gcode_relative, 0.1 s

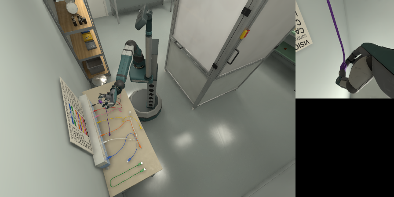R 182 750 596, 59 56 59, -61 78 -14, 4, tips 19 33 107, 18 59 109, 7 45 62. Base. Camera -131 1138 1283, 4 -54 -84, -100 -9 1

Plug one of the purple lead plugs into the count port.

G91 G1 X-0.4 Y-0.8 Z-1.7 A0.0 B0.0 C0.0 S0.0
